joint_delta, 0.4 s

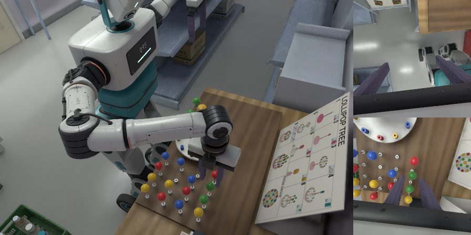R joints 113 48 -111 84 -74 88 -54, 517 -312 137, -1 0 -100, 100 -6 -1, 40. L joints 138 76 -93 132 129 -113 64, 250 299 259, 0 0 -100, 0 -100 0, 128. Torso joints 356. Base. Camera 612 -690 823, -31 61 -73, 92 40 -6

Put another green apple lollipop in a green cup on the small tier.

R484508498511489477499500 L500499500500500500500500 B500500500
